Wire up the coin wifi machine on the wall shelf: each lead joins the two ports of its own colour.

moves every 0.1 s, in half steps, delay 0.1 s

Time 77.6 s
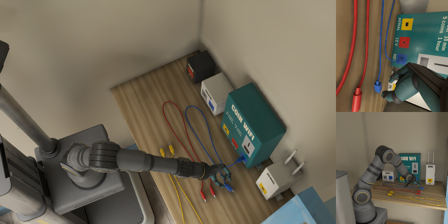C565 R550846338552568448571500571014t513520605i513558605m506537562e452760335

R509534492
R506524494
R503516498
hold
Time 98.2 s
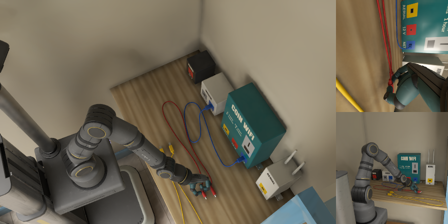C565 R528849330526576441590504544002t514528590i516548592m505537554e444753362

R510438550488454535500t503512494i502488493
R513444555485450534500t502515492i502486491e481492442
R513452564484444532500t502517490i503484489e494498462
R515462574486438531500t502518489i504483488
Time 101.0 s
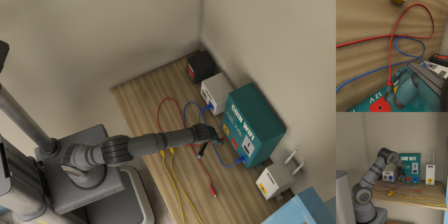C565 R547844381576564487464557573003t515528590i515548592m505538552e458763342

R522500469500496500500
R524500465
R524500470500496500500
R523500475500496500500
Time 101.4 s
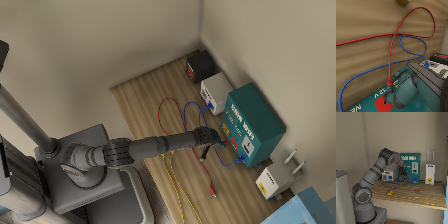C565 R550844377576564488463557573003t514528590i515548592m505538552e460765340

R522500485
R519498494
R517498502
R515500505
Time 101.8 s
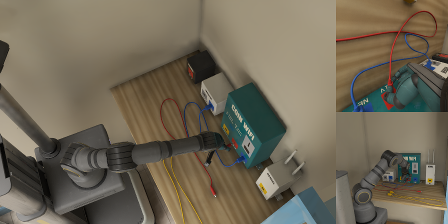C565 R554844374576564490461557572003t514528590i515548592m505538552e462768338

R516500507
R514502508
R510502510
R508502509t501513494i503487492
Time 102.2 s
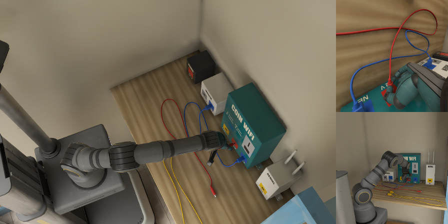C565 R556845375576564490461557572003t515528590i515548592m505538552e464769339

R507500505t501515492i503485490
R505496501t502518491i504484489
R504496500t502520489i504482487
R503498501t502522487i505480485
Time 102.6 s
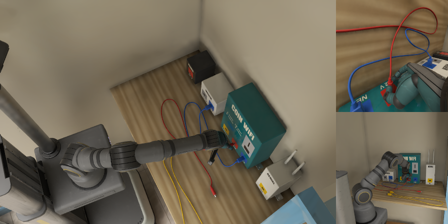C565 R556845376576564490461557572003t515528590i515548592m505538552e464770340

Rt502522485i505480484
hold
hold
R506498499t503525482i506477480
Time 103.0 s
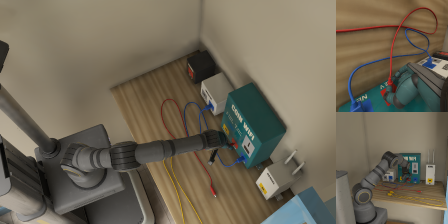C565 R556845376576564490461557572003t515528591i515548592m505538552e464770340

R511496498t503526481i506476479
R513496499t503526480
R518496499
R521496500
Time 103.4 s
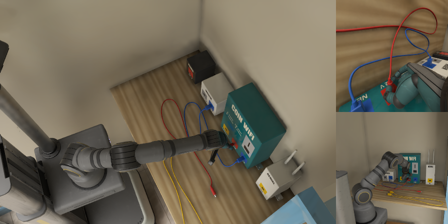C565 R557845375576565490461557572002t516528591i516548592m505538552e464770340

R522496501
R519496501
R516496500
hold
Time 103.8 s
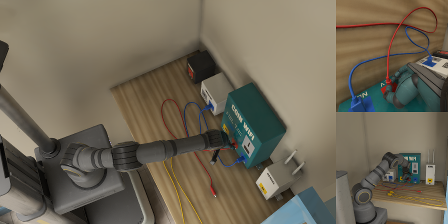C565 R558844376576565490461557572002t516529591i516549592m505538552e465771340

hold
R511496496
hold
Rt502525481i506475477
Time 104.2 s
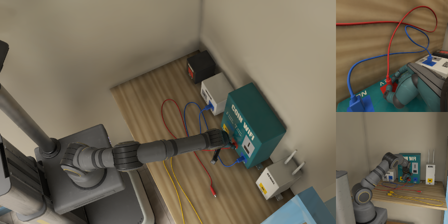C565 R559844376576565490461557572002t516529590i516549593m505538552e466772341

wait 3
R507498496
hold
R506500499
R507500500
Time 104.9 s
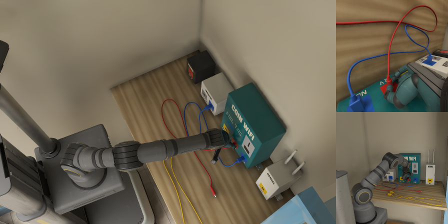C565 R559844376576565490461557572002t516529590i515549593m505538552e466772341

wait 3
R509500499t501514492i503484490
Rt499500500i500499500
Rt500499500i500501500
R506500499t500498500i500502500
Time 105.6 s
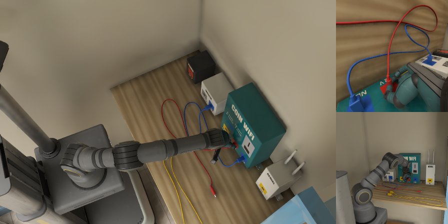C565 R559844377576564490461557572002t516529590i515549593m505538552e466772341

Rt500497500i500502500
R496498498t500497500i500502500
R480484498t499494500i499507499m500499504
R459466496502502499500m500498506
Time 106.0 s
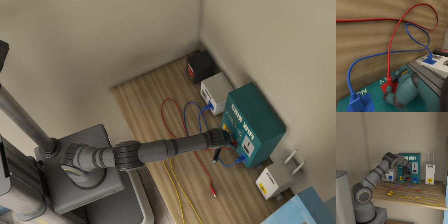C565 R560844376576564490461557572007t515526590i515553593m505538553e466772341

R439450491508516498500t499497500i499503499m500498506
R432442481516534496500m500500505
R436446465521554493500m500501504
R445456448525564491500i500499500
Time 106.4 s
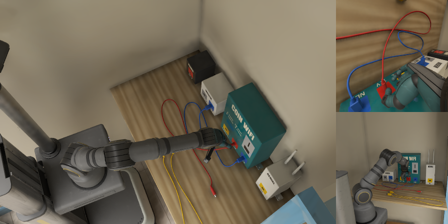C565 R552838375576563487467555577012t514522590i514557592m505536559e458764339

R458468439528570489500m500500502
R467480431530572488500
R475488429530572488500
R482494428528572489500
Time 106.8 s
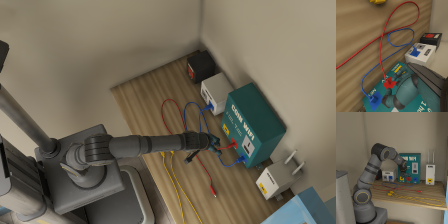C565 R544832365571562466506542591012t514522590i514557592m505536562e443753341

R486498427529572490500
R489502428530572488500
R488506426530572488500
R489512425530572488500
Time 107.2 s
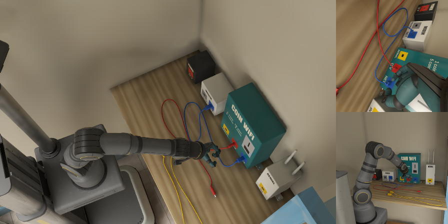C565 R541831354560565453539528588012t514522590i514557592m505536562e439751344

R491520424530572488500
R491530424528570489500
R493540432524564489500
R495548443520556491500
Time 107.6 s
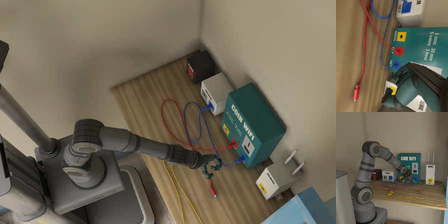C565 R539835342543570444572511569012t514522590i514557592m505536562e439750350

R497548458515544494500
R498544473511532496500
R499534487507520496500
R499524494
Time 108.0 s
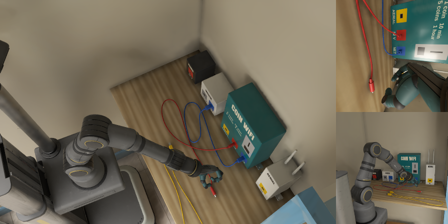C565 R538843334530575441589501546012t514522590i514557592m505536562e445753354

R499514498
R500508500
hold
hold
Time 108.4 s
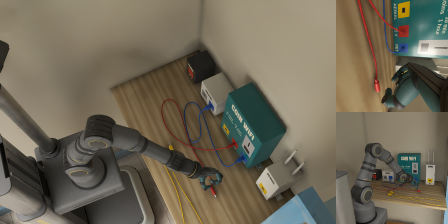C565 R538845334529575441590500544012t514522590i514557592m505536562e446754354

hold
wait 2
R500510496
R500522493501502502500
R501536490501504502500
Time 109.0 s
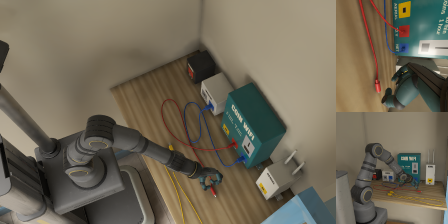C565 R538847333529575441590500543012t514522590i514557592m505536562e447754354

R503542489501506502500
R504540491
R502532492
R502522496
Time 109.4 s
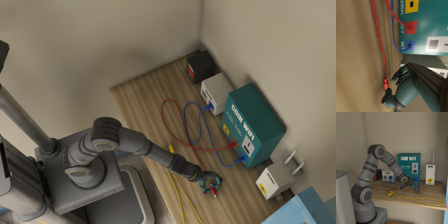C565 R538852332527575440591500541012t514522590i514557592m505536562e450756353

R502514499
R502508499
hold
hold
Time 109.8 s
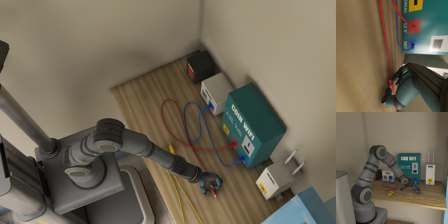C565 R538855332527576440591500541012t514522590i514556592m505536562e452758353

hold
Rt501505500i501495500
Rt500505500
Ri501495500
Ri501495500
Ri500495500
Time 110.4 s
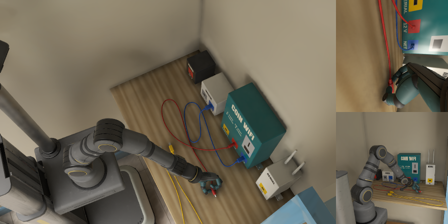C565 R538854332527576440591500541005t514527590i515552592m505536562e452758353

Rt500501500i500495500
Rt500498500i500499500
Rt501501499i501498498m500500499
Rt501505498i501495497m500500497
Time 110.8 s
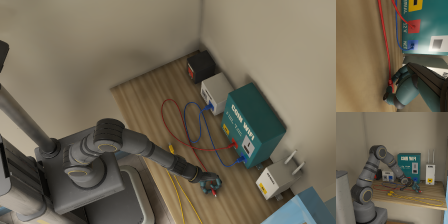C565 R538854332527576440591500541004t514526590i515549592m505536562e452758353

Rt501507497i501493496
Ri501494497m500500497
Rt501507497i501493497m500500497
hold
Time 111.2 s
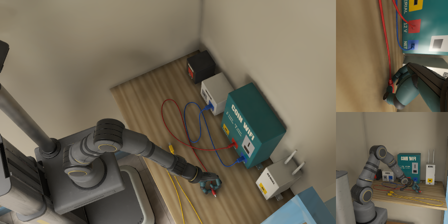C565 R538855332527576440591500541002t515527590i515548591m505537559e452758353

Rm500500497
hold
hold
R499476505501500502500t501512494i502488493m500501498
R496452509500498504500t502519489i504482488
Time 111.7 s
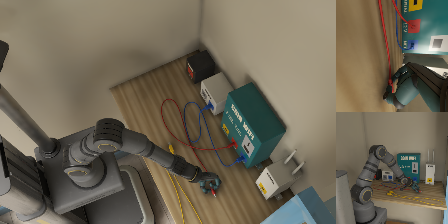C565 R538854332526576440591501541002t515527590i516548591m505537555e452757353

R494436517500494507500m500501498
R492436523499492510500t502515492i501486491m500501498e454474524
R490444527498490513500t503510495i502490494
R492448530499490514500t503509496
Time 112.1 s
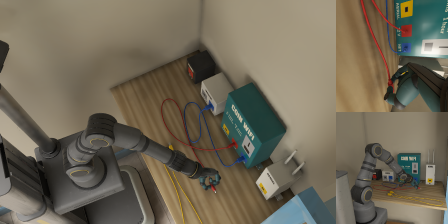C565 R537846334525576441590504543002t513528590i517548592m505538553e447754355

R492446534501488513500
R490436547500484516500
R484424560500482521500
R479416572499480526500
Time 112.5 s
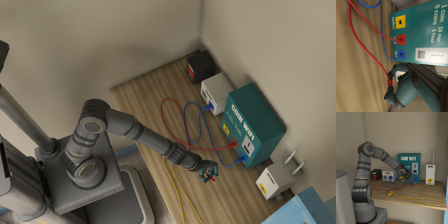C565 R535836342522579443585513551001t513529589i523546591m505538552e439754371

R472408588497474532500t504510495i495490493
R464406606494468538500t505513494i496488491
R458410623493460543500t505515492i498485489
R452420634490456547500t505518490i502483487
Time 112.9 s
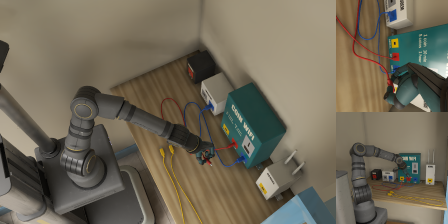C565 R530822358517582445571529564002t516528590i516547592m505538552e431755380

R450436642489450545500t503520488i504483487e486508520
R449450644488448544500t502520487i504482486e498512520
R447466648488442539500e501514522
R448478650488440535500e504514523
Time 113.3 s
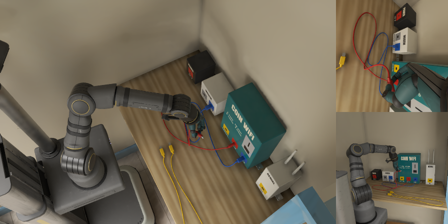C565 R521813381513582444542547578001t518529590i516547591m505538552e429756384

R446492651489436525500e498514524
R446504651489432518500e492514526
R445516649492430507500t500518488i504482487e482512524
R445526649495430499500t499514491i503486490
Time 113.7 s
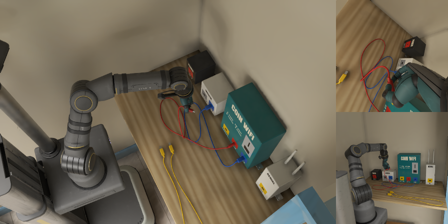C565 R514812402522580444511555583001t518529590i516547591m505538552e429758387

R444536647498434489500t500516490i504484489
R444546647500436484500t500518488i504483487
R446558646503438477500t500519487i504482486e461512525
R450568646506440474500e462518531
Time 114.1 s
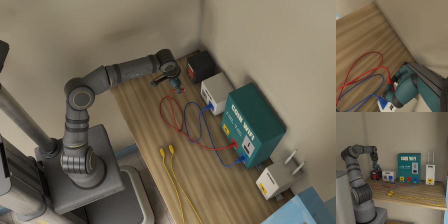C565 R506818426545577455483557580001t518529590i516547591m505538552e424759390

R458582644509444472500t500519488e471528537
R470592641511450471500e484538544
R488594624511458475500e499546547
R505588605510466478500
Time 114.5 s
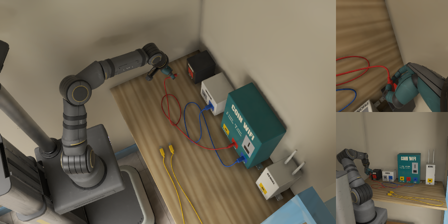C565 R500830450567570475468558575001t518529590i516547591m505538552e419763396

R520574576508476486500
R527558551
R527538531
R521522516t499518488
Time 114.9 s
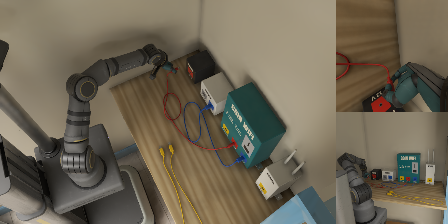C565 R503843463575565486463558573001t518529590i516547591m505538552e423773403

R514512508t499516490i504484488
R508506502502500499500t498512493i503487491
Rt498508496i502491495m500500499
Rt498508496
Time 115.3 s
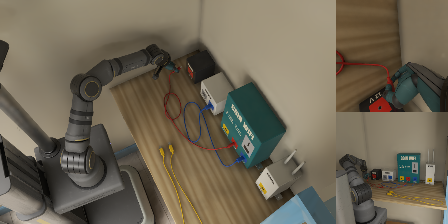C565 R505844465575565487463557573002t516528590i516547591m505538552e425774404

hold
hold
hold
hold
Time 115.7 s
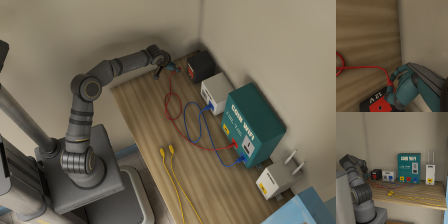C565 R505844465575565487463557573002t514528590i518547592m505538551e425774404

hold
R501498497t502508496i499491494m500500501
hold
hold
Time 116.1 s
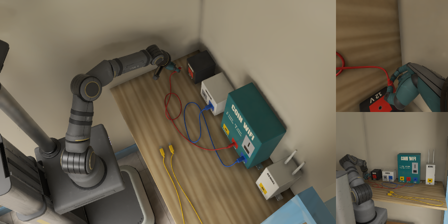C565 R505844464575565487463557573002t514528590i515547591m505538552e425774404

hold
hold
R509498488498504504500
R517500477496510509500
R525500467494514513500
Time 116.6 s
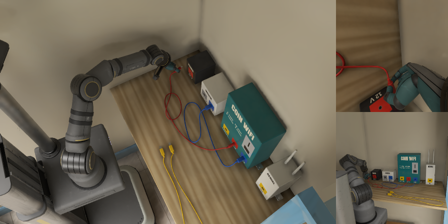C565 R505844464574565486463558573002t514528589i516547591m505538552e426774404

R527502464495516515500
R525502467494514513500
R524502473494512510500
R521500484497508506500
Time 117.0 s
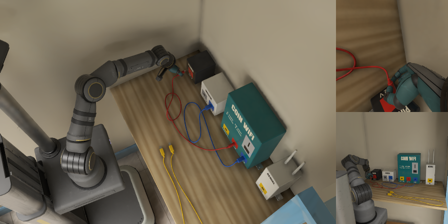C565 R509845458568570478465557574002t514528589i516547591m505538552e429776404

R518500492499506505500
hold
R506500499
hold
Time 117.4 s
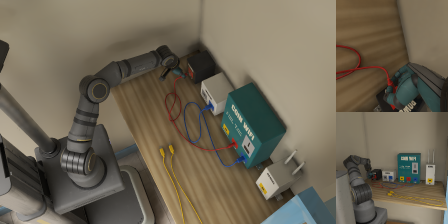C565 R512845457565571475466557574002t514528589i516547591m505538552e432777404

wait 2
R503498501501504497500
R506500503501506497500
R509500504501506497500
R513500506
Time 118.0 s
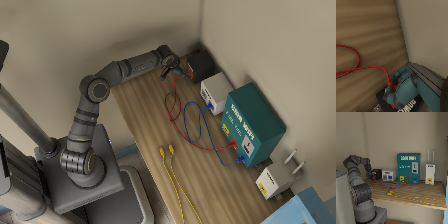C565 R512845457565571474468557575002t514528589i516547591m505538552e432778405

R515500505
R516502507
R511502507t502509497
R510502506502500499500t502510496i502490494
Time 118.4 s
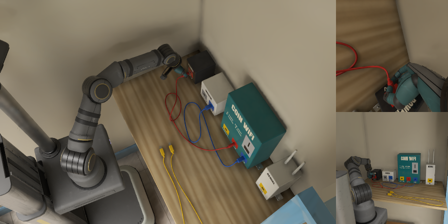C565 R514845459565571473469558576002t515528589i516547591m505538552e434780406

R510498501t501512495i502489493
R508494498t501515493i503487491
Rt500516491i503485489
R506496499t500518490i503483487
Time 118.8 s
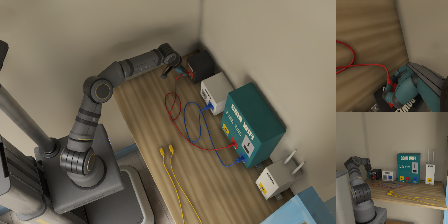C565 R514845459565571473469557576002t517528590i516547591m505538552e434780406

R508498498t500520489i504481486
hold
Ri504481485
hold
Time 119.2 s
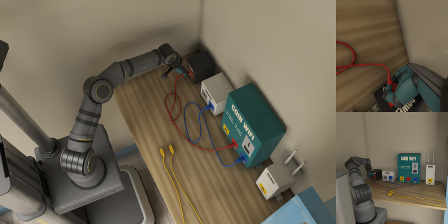C565 R514845459565571473469557576001t517529590i516548591m505538552e434780406

hold
R510496494t501522485i505478481
R512494493t501523484i505477480
R517494493
R517494493
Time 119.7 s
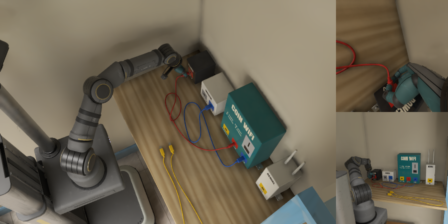C565 R514845459565571473469557576001t517529590i516548591m505538552e434780406

R520492495i505477479
R521492497
R524492498501502497500
R522494499t502522485i505477481
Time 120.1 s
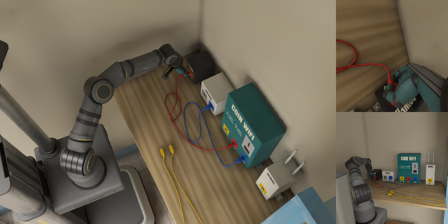C565 R516845458566571473469557576000t517534587i517543589m505538552e436781405

R514498501t502521486i505480484
hold
R507496500t503523483i506479481
Rt503524481i506478479
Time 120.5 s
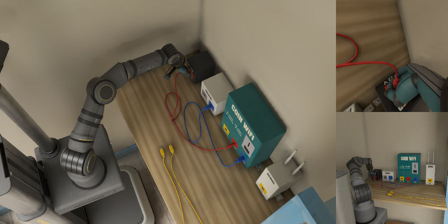C565 R518845458566570473470558576000t517534589i516542590m505539552e437782405

hold
Rt503524480
Rt503525480i506478477
hold
